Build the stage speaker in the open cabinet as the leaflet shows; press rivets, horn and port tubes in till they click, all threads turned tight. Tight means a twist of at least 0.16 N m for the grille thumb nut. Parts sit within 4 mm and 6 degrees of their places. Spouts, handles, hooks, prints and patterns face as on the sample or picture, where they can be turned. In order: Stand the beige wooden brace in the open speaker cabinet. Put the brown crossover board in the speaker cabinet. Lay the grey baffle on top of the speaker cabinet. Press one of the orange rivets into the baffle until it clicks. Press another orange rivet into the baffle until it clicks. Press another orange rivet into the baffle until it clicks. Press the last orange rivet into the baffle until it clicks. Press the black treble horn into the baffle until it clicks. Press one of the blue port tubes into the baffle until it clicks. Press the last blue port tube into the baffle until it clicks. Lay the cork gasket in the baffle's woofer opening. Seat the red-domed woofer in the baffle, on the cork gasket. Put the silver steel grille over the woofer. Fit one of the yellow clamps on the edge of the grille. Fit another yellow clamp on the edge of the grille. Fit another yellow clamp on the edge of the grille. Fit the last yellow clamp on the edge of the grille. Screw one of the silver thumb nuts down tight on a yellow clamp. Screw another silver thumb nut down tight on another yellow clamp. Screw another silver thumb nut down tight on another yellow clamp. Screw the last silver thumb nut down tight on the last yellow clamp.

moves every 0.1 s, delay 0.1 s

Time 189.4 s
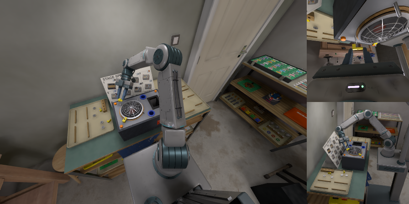C550 R443632365473563427592496462031e514556353

R500508502500498503500
R500504500500499501500
R500502500
hold
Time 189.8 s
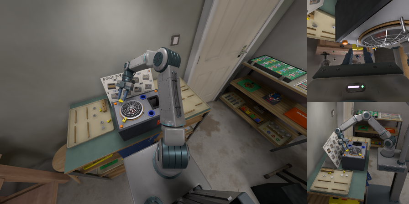C550 R443635366473562426594500465031e514558355

hold
hold
R499500496
R497500492e497495496
R496500489500500501500e498494495
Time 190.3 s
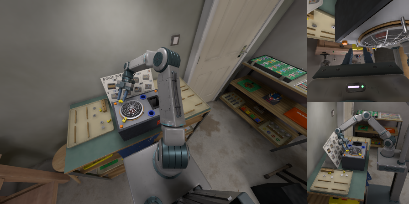C550 R442635364473562426594500465031e514557354

R496500490
R498501493
R499502498
R500504500
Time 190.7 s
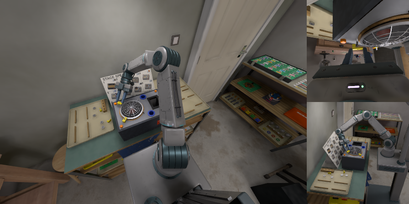C550 R441636362472561426594501465031e514556353

R500505500
hold
R500501500
hold
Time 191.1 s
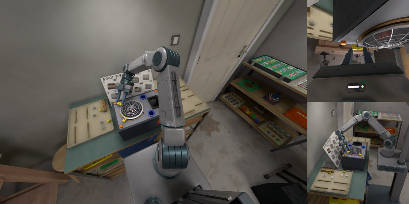C550 R441637362472561426594501465031e514557354

hold
R500503500498500496500
R500506500496500491500
R499507500496500489500
R499505500496500489510
R500502500498500493505
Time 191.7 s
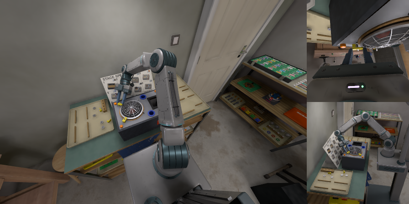C550 R441639362479561423593488465033e509560355

R500501500499500497500
R500500500
hold
hold
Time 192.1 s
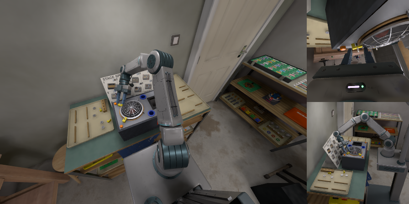C550 R441640362482560422592483466036e507560356

R500497501
R501493502
R499487503501500500500
R497484502503500499490
R491484500507500497500
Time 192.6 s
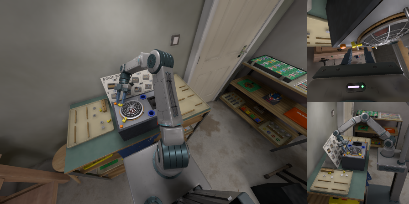C550 R440636363482561423592484465036e507558354

R486488498511500496500
R481495496514500495500
R478503494517500494500
R476509493518500493500
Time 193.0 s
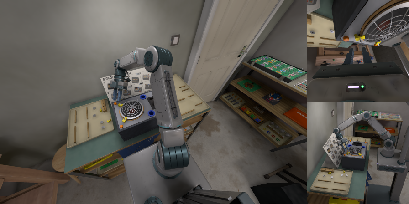C550 R434632362486574434591484463026e502551347

R475511492518500493500
R476513491518501493500
R477515491519501493500
R478517491519500493500
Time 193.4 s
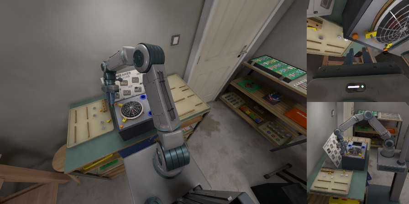C550 R425637358494589455590485458026e493546338

R478520492519500494500
R480523492519500494500
R482524492519500494500
R485525493518499493500
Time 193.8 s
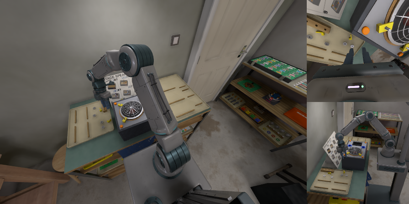C550 R416646354502598480588489454026e481545330

R486527495518500493500
R489530496519500494500
R491531496519500494500
R493531497519499494500
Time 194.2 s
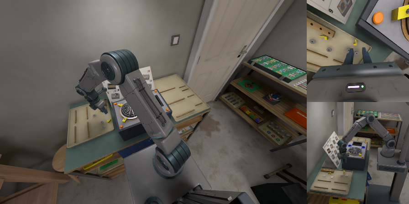C550 R411658352511599506587493452026e469548322

R495532498518499494500
R496530499517500495500
R498525500514500496500
R499517500510500497500
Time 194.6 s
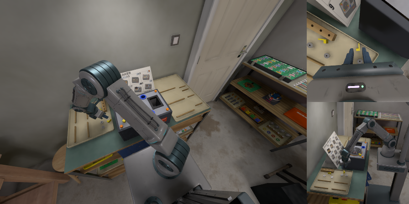C550 R409671351518594529587498451026e456554313

R500511500506500498500
R501505500503500499500
R501502500
hold
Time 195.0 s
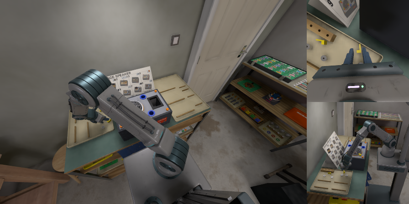C550 R409675351521591537587500451026e452556310

hold
hold
R501507499500499500500
R501514498
R501518498
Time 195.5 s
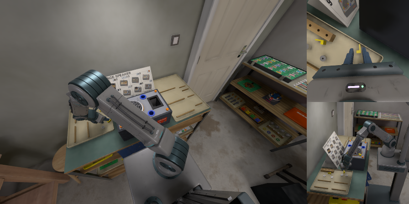C550 R409678351521591537588500452026e451558310

R500516500
R500512500
R500507500
R500503500
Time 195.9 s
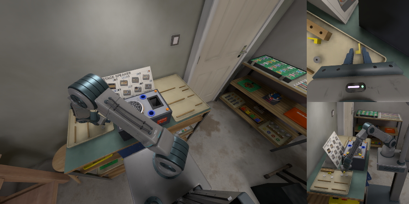C550 R409683351521591537588500452026e449561311

R500501500
R500500500500500500474
hold
hold
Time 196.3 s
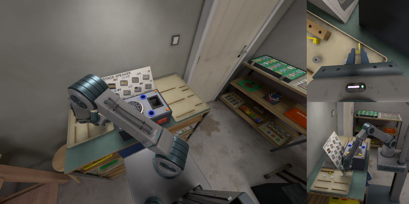C550 R409683351521591537588500452015e449561311

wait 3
R500497500
R500494500500499500500
R497490499500498500500
R493487498500496500500
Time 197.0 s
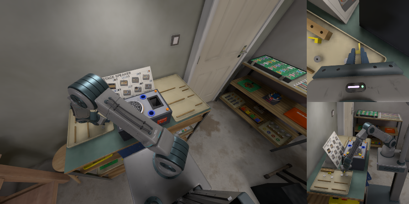C550 R409681351520591537588500453015e450560310

R485486497500492500500
R478488495500488500500
R468493493500484500500
R462497491500482500500
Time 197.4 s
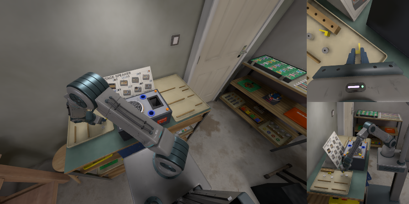C550 R400676348514591540594500467015e450559309

R460501491500481500500
R462503491500481500500
R468506493500483500500
R476509494501486500500
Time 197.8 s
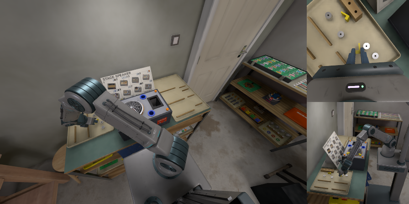C550 R385677345504591542600499492015e446564308

R485511497501491501500
R492512498500495501500
R497511500
R500508500500499500511
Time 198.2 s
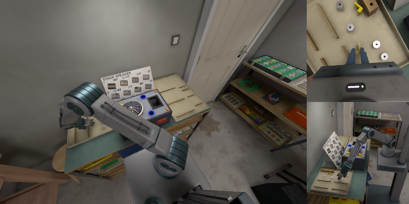C550 R380682344499591542600500502015e443568308

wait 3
R500500500
hold
hold
R500498500500501500500
R501495500499502501500
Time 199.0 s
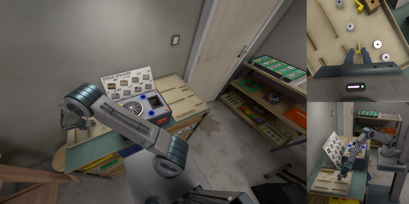C550 R381683344499590543600500502026e443568308

R501493501498504502500
R502493501496507504517
R503495501495510506500
R504496501493513508500
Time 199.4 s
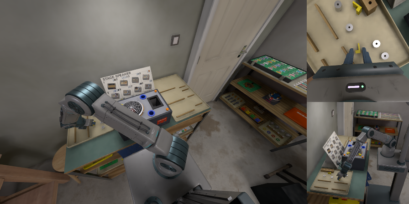C550 R381680344499592539600504494043e445566310

R504497501492515509500
R503499502491516509500
R502500501492516509500
R502499501492516509500
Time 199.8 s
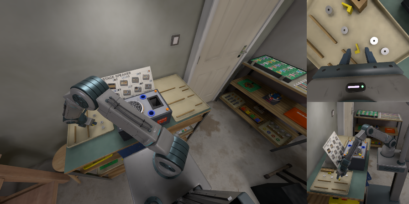C550 R382680344495595529595514473043e449563314

R502499500492516509500
R502499500491516509500
R502500500491516509500
R501499500491515509500
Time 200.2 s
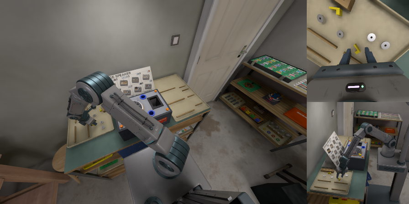C550 R383679344488597520584520450043e453561319

R501499500492515509500
R500499500492516509500
R500500500491516509500
R500499501491516509500
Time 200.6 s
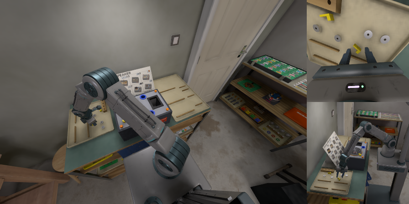C550 R383679344480597512568523430043e456560323

R501499500491516508500
R501499499491516508500
R500499500491516508500
R500499501491516509500
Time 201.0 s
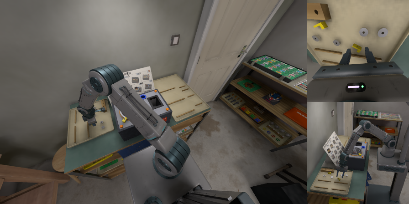C550 R383678345470595505547519414043e460559327

R501499501491516509500
R501498501491516508500
R501498501491516508500
R501498501491515508500
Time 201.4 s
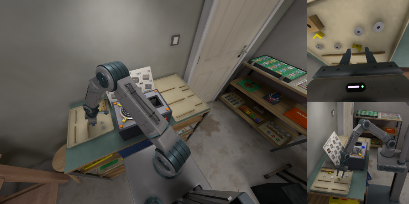C550 R383678345460592501524512404043e465559332

R501499501491514507500
R501499501492512506500
R501499501495508504500
R501499500497505503500
